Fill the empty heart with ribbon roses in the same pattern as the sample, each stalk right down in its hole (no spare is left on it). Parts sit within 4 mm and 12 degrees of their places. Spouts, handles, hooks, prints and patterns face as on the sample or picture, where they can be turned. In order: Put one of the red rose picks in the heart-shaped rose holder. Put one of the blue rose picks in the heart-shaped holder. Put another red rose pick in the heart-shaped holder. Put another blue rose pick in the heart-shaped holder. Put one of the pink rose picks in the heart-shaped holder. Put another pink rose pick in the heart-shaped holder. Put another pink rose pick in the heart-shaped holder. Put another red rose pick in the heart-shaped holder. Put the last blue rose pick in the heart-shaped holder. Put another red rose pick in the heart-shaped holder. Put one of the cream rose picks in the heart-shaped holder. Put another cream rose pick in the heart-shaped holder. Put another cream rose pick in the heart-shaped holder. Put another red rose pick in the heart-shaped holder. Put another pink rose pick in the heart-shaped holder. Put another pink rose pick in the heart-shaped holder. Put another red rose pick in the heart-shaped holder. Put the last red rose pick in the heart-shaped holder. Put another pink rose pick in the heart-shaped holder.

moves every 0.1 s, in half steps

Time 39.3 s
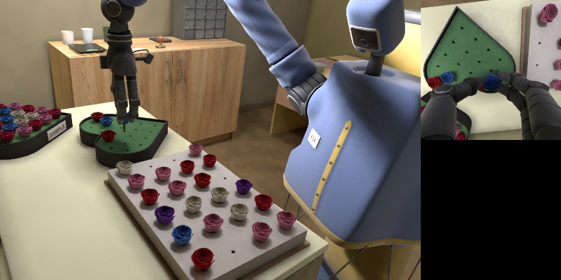C526 R449585460502600498546498411028t500474676i515525678m485525678e503484558

hold
R501514498
R501530498499500502500
R501534498
R503528500
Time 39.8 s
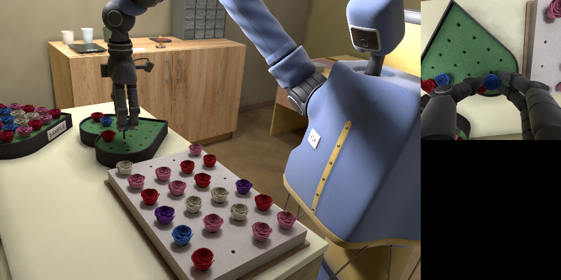C526 R449592460501600498546498411028t500474676i515525678m485525678e500486559

R503524500
R503522500
R503524500e488510498
R501526498
R501522498
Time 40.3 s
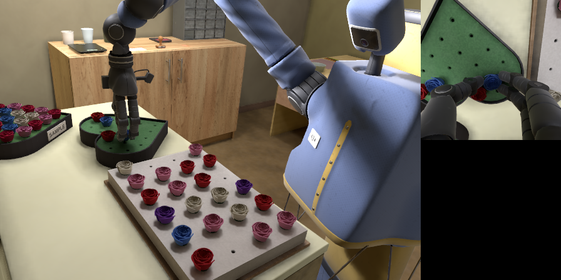C526 R449599460501600498546498411028t500474676i515525678m485525678e497489559

R503516500
hold
hold
hold
Rt500503499i500497499m500497499
Rt500500501i500499500m500499500
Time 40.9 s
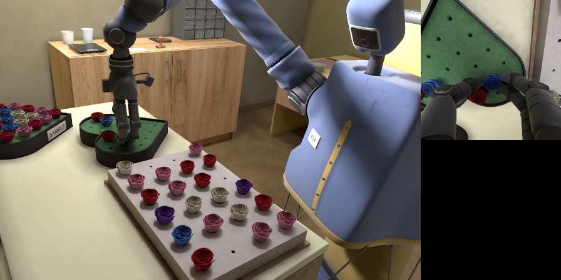C526 R449601460501600498546497411028t500474676i515525678m485525678e496490560

Rt500499500i500502500m500502500
Rt500498500i500503500m500503500
hold
hold
Rt500499500m500501500
Ri500501500m500501500
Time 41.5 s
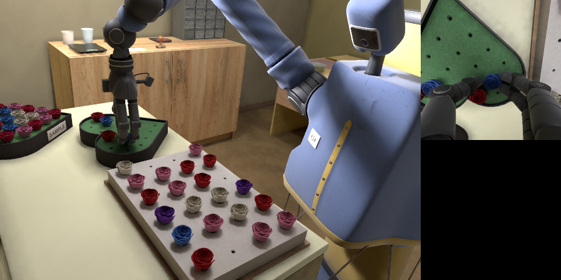C526 R449601460501600498546497411035t500471677i515528678m485528678e496490560

R501494498t500499500
R501486498
R504472498
R504460498
R508454484
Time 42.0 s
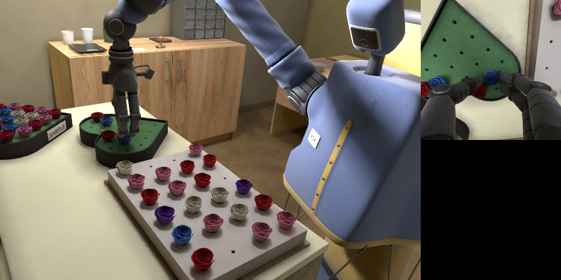C526 R450594460501600498546497411036t500470677i515528678m485528678e498488560

R516452459500504500500e513478462
R526460431
R535474410500504500500
R537488401500504500500e491496420
R537496398500504500500e492498416
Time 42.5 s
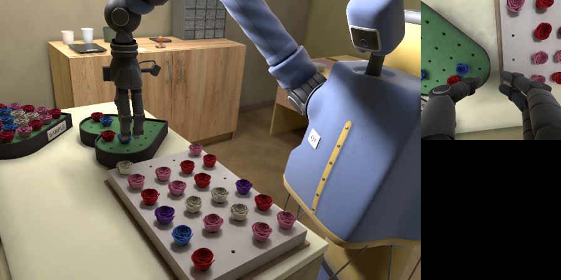C526 R457587438501600498543498410036t500470677i515528678m485528678e500484544

R538498397500506500500e489502416
R540500398e489506419
R537504401498504499500e491510423
R535512410498504499500
R527518429499504502500
